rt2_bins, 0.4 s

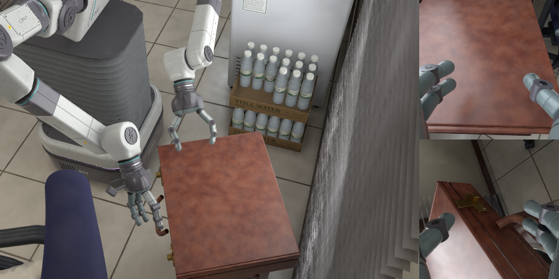R 548 -641 701, 47 -53 -71, -69 28 -66, 80, tips 0 -49 146, 12 48 147, -12 48 147. L 593 -391 746, 42 -70 -58, -88 -46 -9, 80, tips 0 49 146, 12 -48 147, -12 -47 147. Camera 860 -1111 1784, -18 57 -80, 95 30 0

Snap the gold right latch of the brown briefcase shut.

0 130 126 127 125 127 132 93 128 128 128 128 128 128 128 128 128 131 123 127 127 125 124 93 128 128 128 128 128 128 128 128 128
